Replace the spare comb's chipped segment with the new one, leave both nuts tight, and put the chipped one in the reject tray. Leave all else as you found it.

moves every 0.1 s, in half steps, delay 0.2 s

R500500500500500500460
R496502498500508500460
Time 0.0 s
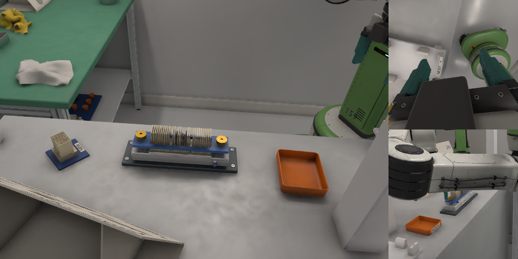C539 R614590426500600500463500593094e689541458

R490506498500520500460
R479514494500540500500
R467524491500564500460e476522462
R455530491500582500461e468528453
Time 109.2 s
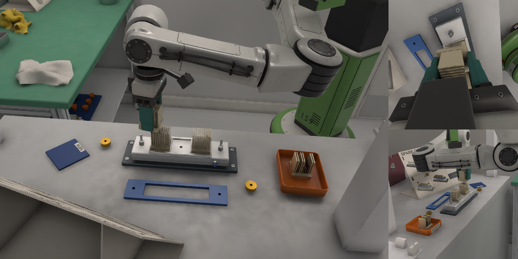C539 R483616401499600499516501599049e567571391

R535500502502490499500
hold
hold
hold
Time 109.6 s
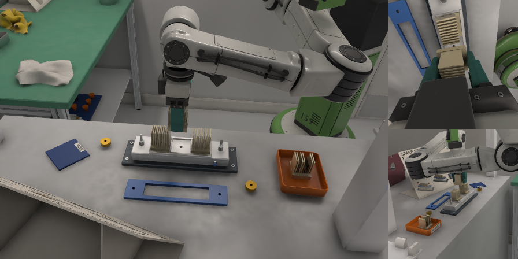C539 R495616401499600500505500600049e576572392

R504512499e510488499
R507530499e511492501
R507552499e513504502
R503568500e507522505
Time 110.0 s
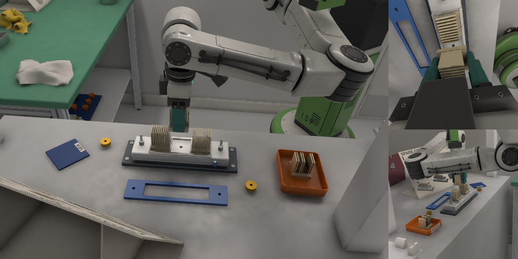C539 R496618401500600500505500600049e577571392

R503562500
R501546502
R500530500
R500522500
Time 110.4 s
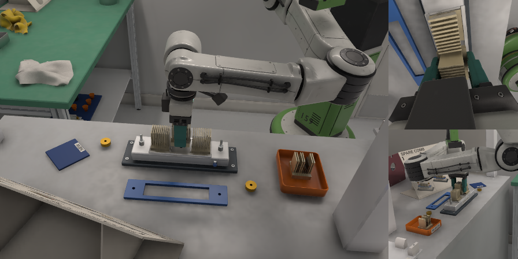C539 R496632401500600500505500600049e579576393

hold
hold
R500504500500500500521
hold
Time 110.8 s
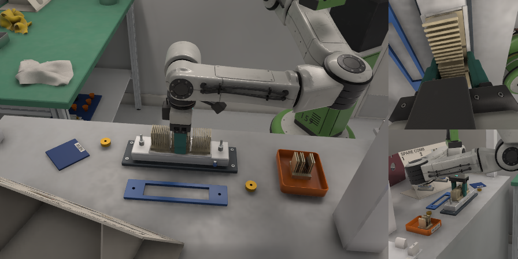C539 R496634401500600500505500600049e578578393

hold
hold
hold
hold
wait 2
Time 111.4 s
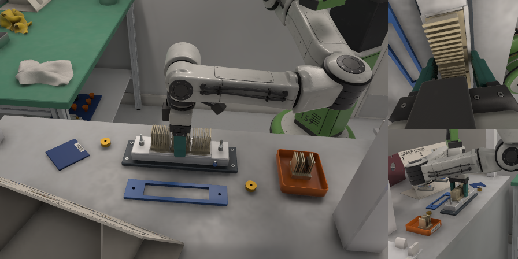C539 R496635401500600500505500600070e578578394

R501496502
R500486500
R500472500
R500448497
R502432493e499458493
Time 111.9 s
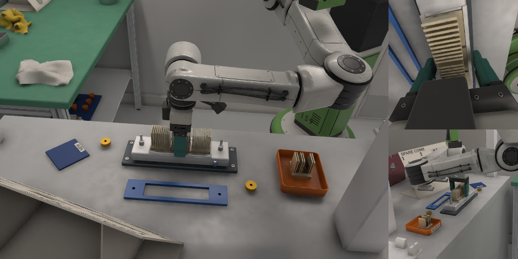C539 R496633401500600500505500600070e578577393

R502436477e500466494
R503450461e503482497
R504472439
R504494424
